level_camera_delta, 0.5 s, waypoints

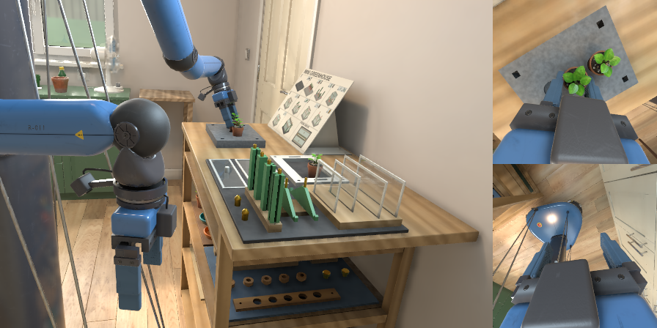R -125 348 466, 0 100 0, -5 0 -100, 94. L -26 332 1419, 38 90 -19, -43 -1 -90, 43. Base. Camera 393, 3 33 94, 100 -8 0

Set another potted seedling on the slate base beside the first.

R500500500 L499509501500500500497 B500500500
